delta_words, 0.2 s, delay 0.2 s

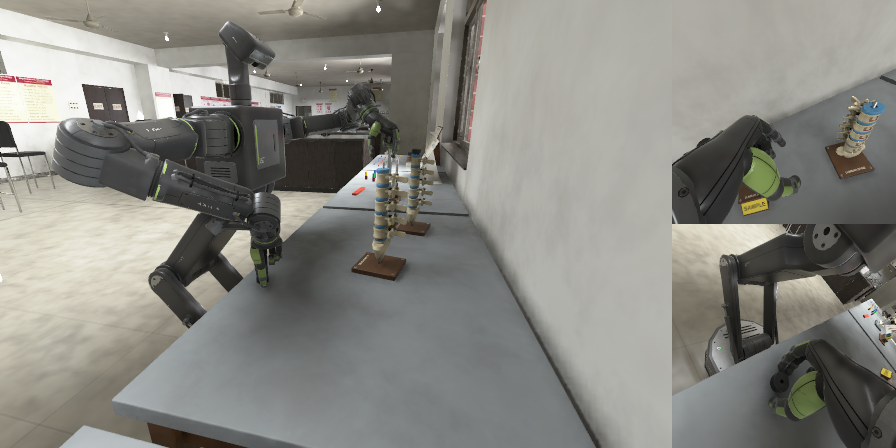R -187 372 714, 1 100 0, -26 0 97, 41, tips 15 19 125, 24 75 125, 7 75 125, -10 40 66, -22 39 60. L 147 100 1008, -13 91 -39, -95 0 32, 32, tips 15 -14 124, 15 -79 125, 7 -44 74, -10 -40 66, -22 -40 59. Base. Camera 391, 0 31 95, 100 1 0

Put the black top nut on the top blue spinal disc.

R right 0 close 11t500506500i500495500m500495500r500500500l500500500 L right 0 open 1t500500501i500500500m500500500r500500500l500500500 B500500500
